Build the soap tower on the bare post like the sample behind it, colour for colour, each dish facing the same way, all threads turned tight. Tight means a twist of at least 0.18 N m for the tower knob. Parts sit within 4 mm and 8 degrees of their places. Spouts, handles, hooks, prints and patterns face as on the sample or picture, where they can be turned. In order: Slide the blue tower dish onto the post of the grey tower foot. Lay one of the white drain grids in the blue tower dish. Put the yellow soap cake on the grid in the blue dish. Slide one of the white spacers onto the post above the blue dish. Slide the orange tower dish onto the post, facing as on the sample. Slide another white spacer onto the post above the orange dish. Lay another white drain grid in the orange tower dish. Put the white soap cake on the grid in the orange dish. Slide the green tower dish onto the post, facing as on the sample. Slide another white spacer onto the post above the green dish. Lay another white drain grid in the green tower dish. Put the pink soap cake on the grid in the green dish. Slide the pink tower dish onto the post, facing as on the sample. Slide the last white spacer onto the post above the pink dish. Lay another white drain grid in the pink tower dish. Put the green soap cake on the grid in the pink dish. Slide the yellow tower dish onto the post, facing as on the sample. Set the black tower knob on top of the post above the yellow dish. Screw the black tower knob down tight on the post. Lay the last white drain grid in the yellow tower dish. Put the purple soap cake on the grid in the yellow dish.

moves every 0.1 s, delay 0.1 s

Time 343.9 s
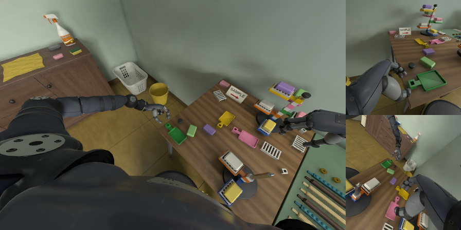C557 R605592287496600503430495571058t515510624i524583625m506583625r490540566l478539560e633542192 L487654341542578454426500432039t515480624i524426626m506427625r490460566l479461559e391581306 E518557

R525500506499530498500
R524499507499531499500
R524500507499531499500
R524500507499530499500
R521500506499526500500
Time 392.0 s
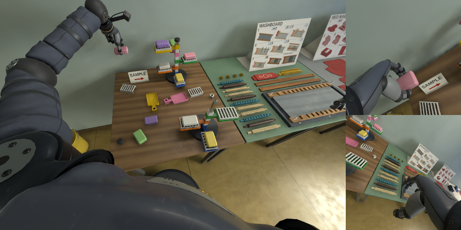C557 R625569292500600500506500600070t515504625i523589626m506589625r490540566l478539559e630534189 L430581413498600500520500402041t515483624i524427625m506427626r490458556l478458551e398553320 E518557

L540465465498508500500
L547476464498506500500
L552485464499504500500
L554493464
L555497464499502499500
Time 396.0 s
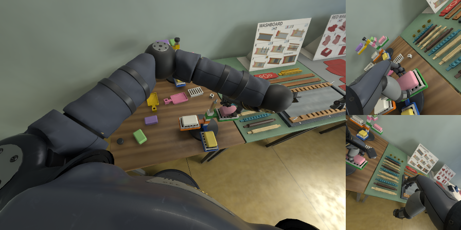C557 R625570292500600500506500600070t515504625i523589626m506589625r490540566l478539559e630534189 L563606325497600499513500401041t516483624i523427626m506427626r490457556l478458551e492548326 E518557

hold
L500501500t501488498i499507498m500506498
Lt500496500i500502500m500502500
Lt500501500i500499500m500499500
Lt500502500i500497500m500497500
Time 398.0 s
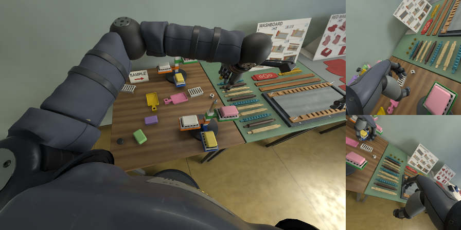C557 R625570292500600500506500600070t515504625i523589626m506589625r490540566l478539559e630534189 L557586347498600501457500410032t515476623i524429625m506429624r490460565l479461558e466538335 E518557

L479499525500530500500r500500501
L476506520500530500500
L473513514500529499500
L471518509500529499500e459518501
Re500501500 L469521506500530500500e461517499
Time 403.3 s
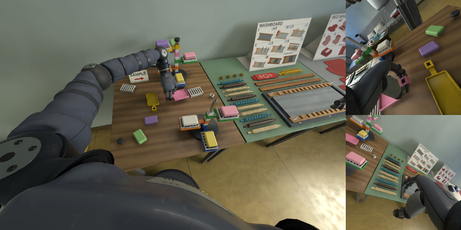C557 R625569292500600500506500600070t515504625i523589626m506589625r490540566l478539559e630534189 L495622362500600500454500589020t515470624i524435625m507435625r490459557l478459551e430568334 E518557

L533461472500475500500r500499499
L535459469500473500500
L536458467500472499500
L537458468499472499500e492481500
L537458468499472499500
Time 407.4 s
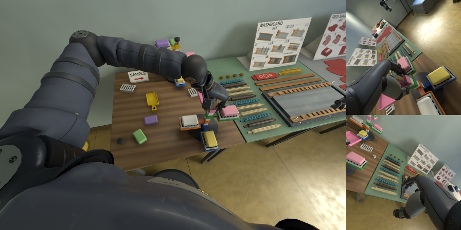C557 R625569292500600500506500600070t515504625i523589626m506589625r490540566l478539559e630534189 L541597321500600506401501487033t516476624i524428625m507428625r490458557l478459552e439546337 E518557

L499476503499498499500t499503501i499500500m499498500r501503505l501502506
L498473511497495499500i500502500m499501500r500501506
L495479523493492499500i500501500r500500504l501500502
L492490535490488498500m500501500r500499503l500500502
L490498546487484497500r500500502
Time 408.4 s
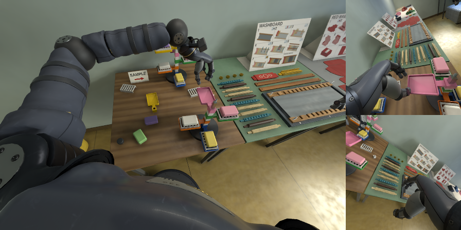C557 R625569292500600500506500600070t515504625i523589626m506589625r490540566l478539559e630534189 L535589360521594473419501441034t515478625i524429625m506428625r490459566l479461560e428551335 E518557

L510535545488481491500
L519545535491485492500e521526502
L526550525494488493500e526527501
L529552517496490493500e529531499
L530552512497491494500e532531497
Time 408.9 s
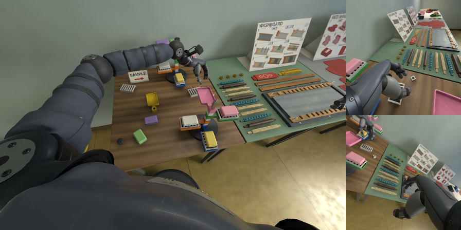C557 R625569292500600500506500600070t515504625i523589626m506589625r490540566l478539559e630534189 L545612377542584466438500422034t515478625i524429625m506428625r490459566l479461560e439566336 E518557

L529549510497493495500e535529495
L524541507498494496500
L518529504499496498500
L511515502500498499500
L505506500
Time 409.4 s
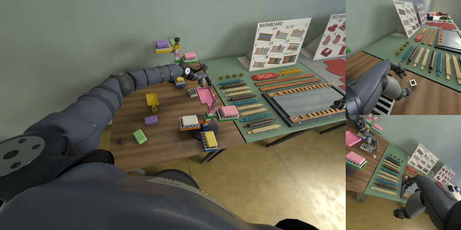C557 R625570292500600500506500600070t515504625i523589626m506589625r490540566l478539559e630534189 L556631382550580467445500416034t515478625i524429625m506428625r490459566l479461560e453578333 E518557

L501501500
hold
hold
L504505497
L508512494
L511516492
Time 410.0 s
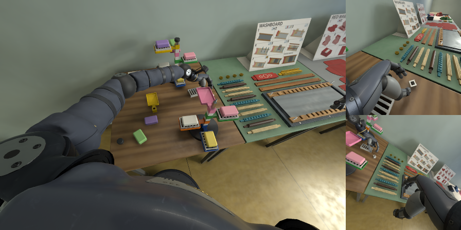C557 R625570292500600500506500600070t515504625i523589626m506589625r490540566l478539559e630534189 L557632381550580467445500416034t515478625i524429625m506428625r490459566l479461560e455579332 E518557

L510516493
L508513494
L507511495
L504506498
hold
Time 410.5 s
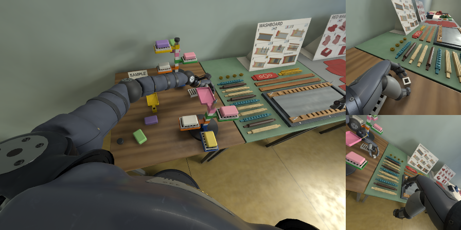C557 R625570292500600500506500600070t515504625i523589626m506589625r490540566l478539559e630534189 L562640378550580467445500416034t515478625i524429625m506428625r490459566l479461560e459583330 E518557

hold
Lt500494499i500504500m500504500
Lt500487499i500512500m500512500
Lt500488500i500512500m500512500
Lt500498500i500501500m500501500
Lt501491497i499502498m500502498r500500498l500500498
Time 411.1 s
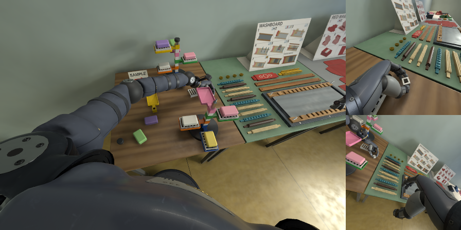C557 R625570292500600500506500600070t515504625i523589626m506589625r490540566l478539559e630534189 L562640378550580467445500416019t515471625i524437626m506436626r490459566l479461560e459583330 E518557

Lt502483493i498506497m499505496r500500497l500500497
Lt502481493i498509497m499508496l501500497
Lt501483494r500500497l501499497
Li499511497m500509497r500500497
Ll500500498
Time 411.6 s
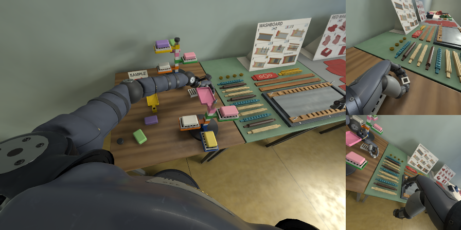C557 R625570292500600500506500600070t515504625i523589626m506589625r490540566l478539559e630534189 L562640378550580467445500416017t515468623i523436625m506436624r490459562l479460556e459583330 E518557

Lr500500497l500500498
L500498500
L500488500t501483494r500499497l500499498
L498476499
L495464497500502500500e485479510
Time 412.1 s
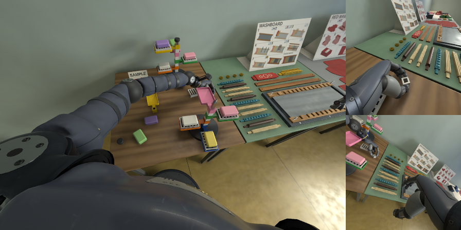C557 R625570292500600500506500600070t515504625i523589626m506589625r490540566l478539559e630534189 L562635377550580467445500416017t515468623i524436625m506436625r490459558l479459553e457580332 E518557

L490456494500504500500i498509497r499499498l500499498e478475510
L482448489500508500500t502480493i498510496m499510496e470474509
L475446484499511500500e465476506
L471445483499512500500i499511497r500499499
L471444482500512500500
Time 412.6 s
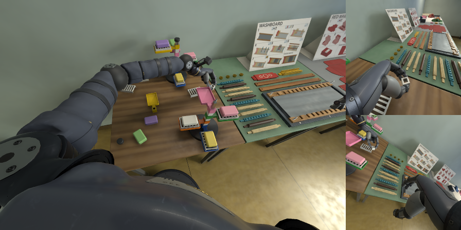C557 R625570292500600500506500600070t515504625i523589626m506589625r490540566l478539559e630534189 L552608371545580461434500425017t515468623i523436625m506436625r490458556l478458551e442567336 E518557

L471444481500512500500
L472445479499513500500
L475447475499515500500e481481499
L479449468499517500500e485479499
L487456458499520500500e491484499
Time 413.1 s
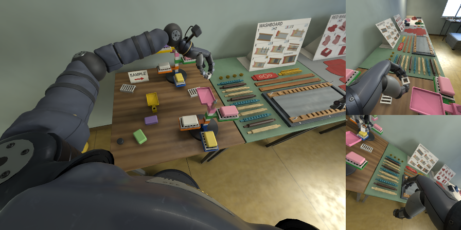C557 R625570292500600500506500600070t515504625i523589626m506589625r490540566l478539559e630534189 L537580358534580451418500443017t515468624i524437625m506436625r490457556l478458551e429556335 E518557

L495465449500522500500e501489501
L506478443500523500500e511495503
L514490442499523500500e519500504
L516501448499520500500e522505504
L513508460499515500500e516507502
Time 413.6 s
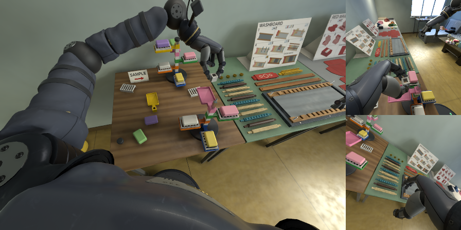C557 R625569292500600500506500600070t515504625i523589626m506589625r490540566l478539559e630534189 L539570332514580442403500476017t515468624i524437625m506436625r490457556l478458551e435554337 E518557

Re500502500 L507515475499509500500e510509500
L503518489
L501513497500501500500
hold
hold
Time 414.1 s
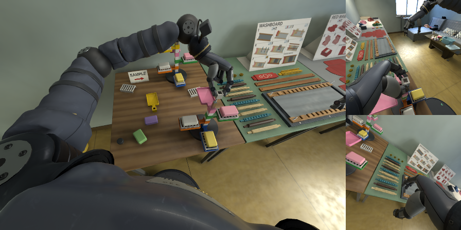C557 R625570292500600500506500600070t515504625i523589626m506589625r490540566l478539559e630535189 L541576322507580441401500487017t515468624i524437625m506436625r490457556l478458551e437557337 E518557

hold
L499503500499498498500
L499506501498497496500
L499511501498498497500
L499515501499499498500
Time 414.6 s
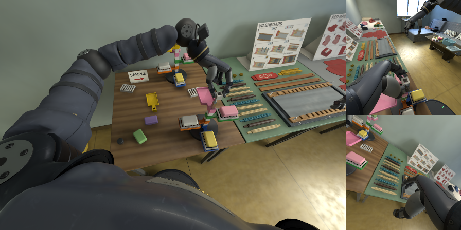C557 R625570292500600500506500600070t515504625i523589626m506589625r490540566l478539559e630535189 L541579323512579439401503484017t515468624i524437625m506436625r490457556l478458551e435561336 E518557

L500518500
L500518500
L500520500
L500522500
L500519500
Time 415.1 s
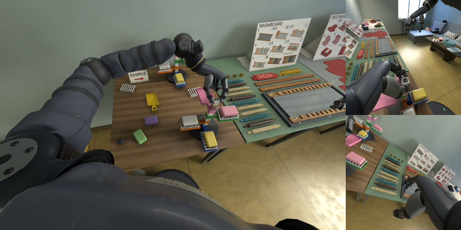C557 R625570292500600500506500600070t515504625i523589626m506589625r490540566l478539559e630535189 L541589323513578439401504484017t515468624i524437625m506436625r490457556l478458551e434567335 E518557

L500514500e498503499
L500508500
hold
hold
Lt501490497i499505498m500505498
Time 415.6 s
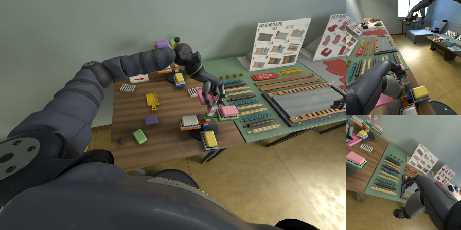C557 R625570292500600500506500600070t515504625i523589626m506589625r490540566l478539559e630535189 L541593323513578439401504484017t515468624i524436625m506436625r490457556l478458551e434568335 E518557

Lt500501500i500501500m500501500
Lt500502500i500499500m500499500
Lt500502500i500497500m500497500
Li500498500
hold
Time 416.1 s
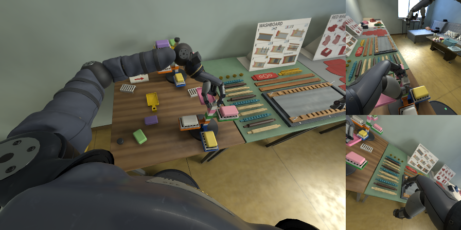C557 R625570292500600500506500600070t515504625i523589626m506589625r490540566l478539559e630535189 L541593323513578439401504484022t515471624i524434625m506433625r490457556l478458551e434568335 E518557

L499495503t500505500i500495500m500496500r500501502l500501502
L497486510t500506500r500501504l500501503
L490480519501498500500t500509500i500493500m500493500r500501503l501503504
L481479525503495501500t500515500i500487500m500486500r500501506l501501505
L468484528505490502500t500519500i500482500m500482500r500500504
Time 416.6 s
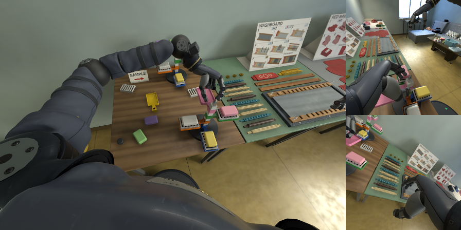C557 R625570292500600500506500600070t515504625i523589626m506589625r490540566l478539559e630535189 L537586330514580441402503481041t515481624i524425625m506424625r490459560l479461555e430564335 E518557

L455491529507486502500t500515501i500486500r500500504l500500503
L446497529508484503500e446486482
L443499529509483504500r500500502l500500502
L443499530509482504500
L444499530508482505500r500501501
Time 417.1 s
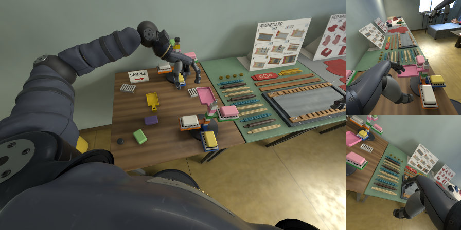C557 R625569292500600500506500600070t515504625i523589626m506589625r490540566l478539559e630535189 L510584347525588460412503453070t515496625i524411626m506411625r490459565l478461559e404557325 E518557

L444499531508482506500r500501501
L444499531508483506500
L444500531507483507500e471489474
L444500530506482508500
L445503530506482508500
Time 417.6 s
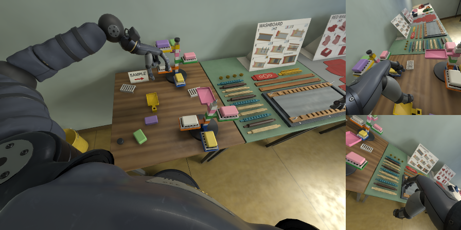C557 R625570292500600500506500600070t515504625i523589626m506589625r490540566l478539559e630535189 L477584366523596482434502425070t515496625i524411625m506411625r490460566l478461559e387553311 E518557

L446508530505482508500
L448516530505483508500
L450524529504484508500
L454533527503485508500
L458540524503486508500
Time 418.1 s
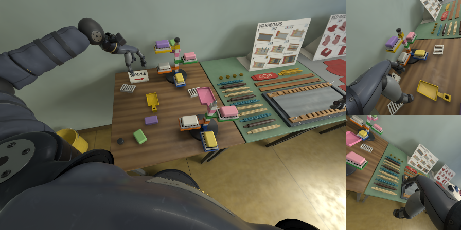C557 R625570292500600500506500600070t515504625i523589626m506589625r490540566l478539559e630535189 L452595380514599494457501410070t515496625i524411625m506411625r490460566l478461559e381553302 E518557

L462546522503487507500
L465550521502488506500
L468550519502489506500
L471548517502490506500e504507505
L476539514501492504500
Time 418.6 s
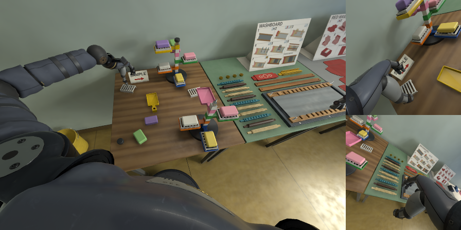C557 R625570292500600500506500600070t515504625i523589626m506589625r490540566l478539559e630535189 L433620391503600499478500403070t515496625i524411625m506411625r490460566l478461559e381558302 E518557

L484526510501494503500
L491515505
L497506502500499501500
hold
hold
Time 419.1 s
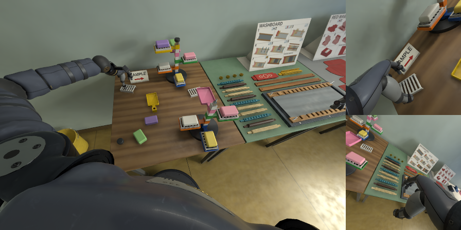C557 R625570292500600500506500600070t515504625i523589626m506589625r490540566l478539559e630535189 L428628394500600500483500401070t515496625i524411625m506411625r490460566l478461559e383559304 E518557

hold
L500500500
L500501500
L500508500
L500515500
L499520500
L499520500
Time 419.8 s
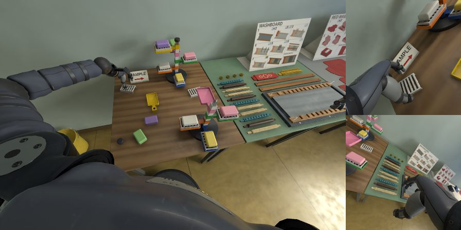C557 R625570292500600500506500600070t515504625i523589626m506589625r490540566l478539559e630535189 L428633394500600500483500401070t515496625i524411625m506411625r490460566l478461559e383561305 E518557

L499517500
L500513500501500500500
L500507500
hold
hold
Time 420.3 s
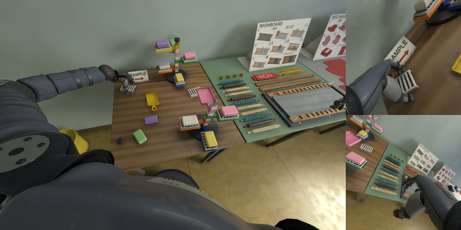C557 R625570292500600500506500600070t515504625i523589626m506589625r490540566l478539559e630535189 L428639394500600500483500401070t515496625i524411625m506411625r490460566l478461559e384563306 E518557

Lt500498500i500504500m501504501
Lt500490500i500511500m501511501
L500500500i500511500m500510500
Lt500491500i500505500m500505500
Lt500499500m500502499
Lt501490499i499505499m500506498r500500498l501500499
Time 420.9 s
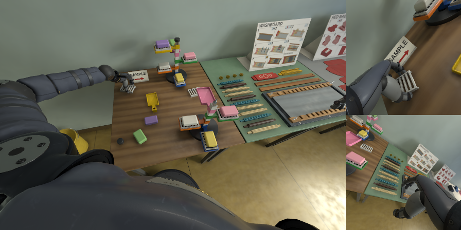C557 R625570292500600500506500600070t515504625i523589626m506589625r490540566l478539559e630535189 L428639394500600500483500401056t515490625i524419626m507419625r490460566l478461559e384563306 E518557

Lt501481498i499510499m500510498r500500497l501500497
Lt501478497i499511499m499511498
Lt501476496i499513498m499513497r500500497l501500497
Lr500500497
Lm500513497l500500498
Lr500500497l500500498
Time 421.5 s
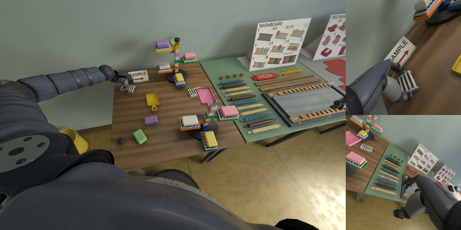C557 R625570292500600500506500600070t515504625i523589626m506589625r490540566l478539559e630535189 L428639394500600500483500401053t515489625i523421625m506421625r490460561l479461555e384563306 E518557

hold
L500498500r500499497l500499498
L500488500
L502477499t501477497i499511499m500512498l500499498
L508467495500503500500
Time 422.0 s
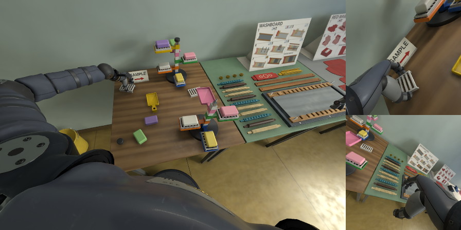C557 R625570292500600500506500600070t515504625i523589626m506589625r490540566l478539559e630535189 L428634394500600500483501401053t515489625i523421625m506421625r490459557l479459552e383562305 E518557

L517462491500506500500t501478497m500511498r499499499l500499499
L531461485500510500500
L543465479500514500500t501479497i500510498r500499499
L548467476499516500500t501480497r500498499e502492504
L548467476499516500500i499509499m499510498e505491508
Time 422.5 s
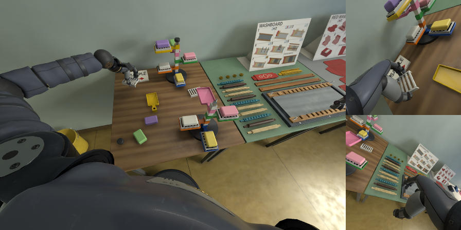C557 R625570292500600500506500600070t515504625i523589626m506589625r490540566l478539559e630535189 L448613384500600500461500408053t515489624i524422625m507421626r490457556l478458551e382557304 E518557

L549467476500516500500t501481498
L549468476500516500500
L549467476499516500500
L549467476499516500500
L549467476500516500500
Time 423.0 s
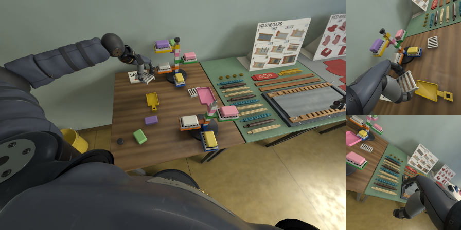C557 R625570292500600500506500600070t515504625i523589626m506589625r490540566l478539559e630535189 L474596371500600500436500423053t515489624i523421625m506421626r490457556l478458551e388554312 E518557

L549467476500516500500e523490523
L550467476499517499500e526488524
L550468475499517499500
L551472475500517500500
L553478474500517500500
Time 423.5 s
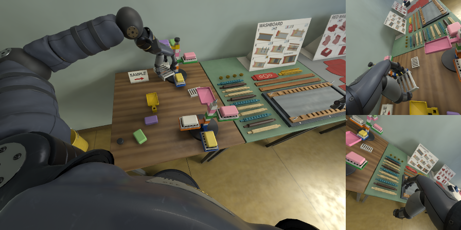C557 R625569292500600500506500600070t515504625i523589626m506589625r490540566l478539559e630535189 L499580359500600500417500444053t515489624i523421625m506421626r490457556l478458551e403549324 E518557

L555487473500518500500
L556496472500518500500e544496521
L556506473500518499500e545499518
L554515474500518499500e545505515
L546524477500516500500
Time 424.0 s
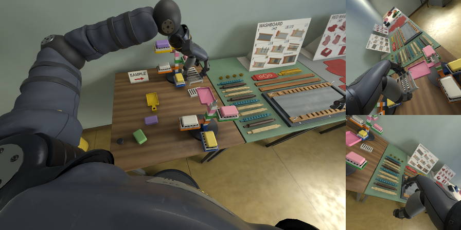C557 R625570292500600500506500600070t515504625i523589626m506589625r490540566l478539559e630535189 L531581343500600500402500478053t515489624i523421625m506421626r490457556l478458551e427548335 E518557

L537529481500512500500
L522528488500507499500
L510522495500503499500
L502513499500501499500
hold
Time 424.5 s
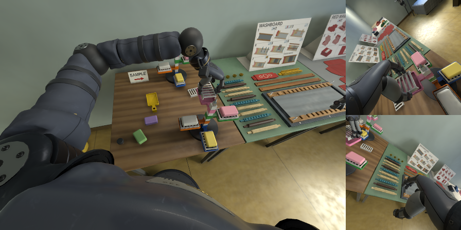C557 R625570292500600500506500600070t515504625i523589626m506589625r490540566l478539559e630535189 L540593339500600500401500487053t515489624i523421625m506421626r490457556l478458551e437555337 E518557

hold
hold
L501502499499500501500
L501505499
L501508500499500501500
L501508500
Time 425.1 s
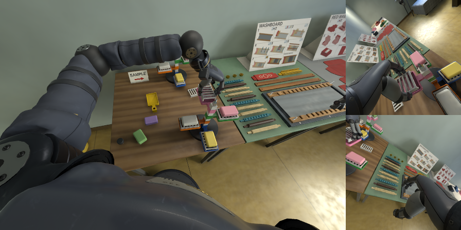C557 R625570292500600500506500600070t515504625i523589626m506589625r490540566l478539559e630535189 L540594339499600499401499487053t515489624i523421625m506421626r490457556l478458551e437556337 E518557

L501507500
L500506499
L500504500t500482498i500509499m500509498
hold
hold
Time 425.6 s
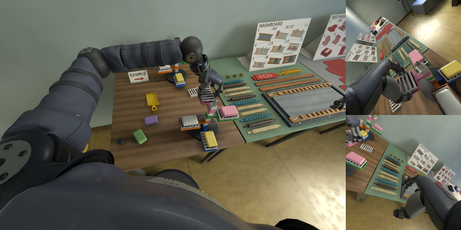C557 R625570292500600500506500600070t515504625i523589626m506589625r490540566l478539559e630535189 L540597339499600499401499487053t514489624i524422625m506421626r490457556l478458551e437558337 E518557

hold
Lt500491499i500504499m500505499
Lt501500500i499500500m500500501
Lt500501500i500498500m500498500
Lt500502500i500497500m500497500
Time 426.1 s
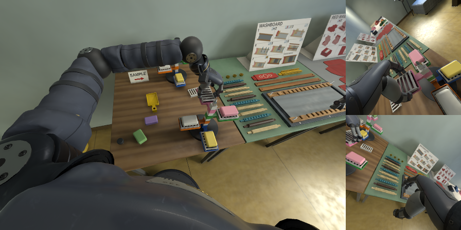C557 R625570292500600500506500600070t515504625i523589626m506589625r490540566l478539559e630535189 L540597339499600499401499487057t515492624i524420625m506420626r490457556l478458551e437558337 E518557

Lt500503500i500496500m500495500
Li500496500
Lm500496500
Lt500499500i500498500m500497500r500502503l500501501
L499494499t500502500i500494500m500494500l501502505
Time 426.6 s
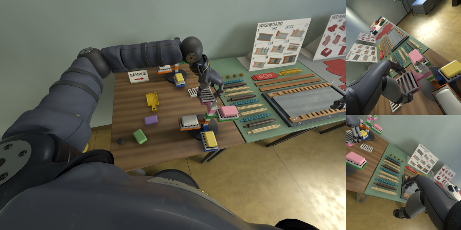C557 R625570292500600500506500600070t515504625i523589626m506589625r490540566l478539559e630535189 L540597339499600499401499487064t515494624i524416625m507415626r490457556l478459551e437558337 E518557

L498483499i500495500r500502507l500501504
L493477497500503500500t500507500i500492500m500492500r500500504l500501503
L483477494500507500500t500508500i500492500m500492500r500500503l500500502e485488498
Re500500500 L469484489500511500500r500500502e473492495
L456492483500515500500r500500502l501500502
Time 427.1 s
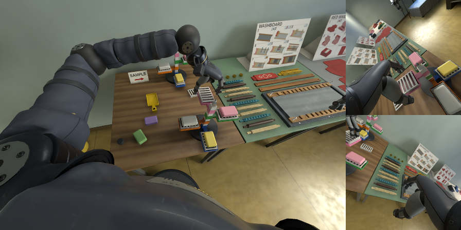C557 R625571292500600500506500600070t515504625i523589626m506589625r490540566l478539559e630534189 L533589336499600500400499497083t515502624i524404625m507404626r490459563l478460557e430554336 E518557

L447500480500519500500r500500502
L443502479500521500500r500500502l500500502
L441508477499522500500l500500502
L442515477499522500500r500501501
L444522478500521500500
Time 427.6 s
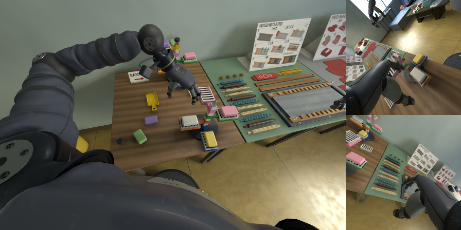C557 R625570292500600500506500600070t515504625i523589626m506589625r490540566l478539559e630535189 L503591325500600500406500533085t515503624i524404625m507404626r490459566l478461559e405558325 E518557

L447529480500520500500
L450535481499518501500e462503468
L453539482499517501500e468502469
L455541483500517500500
L456543483500517500500
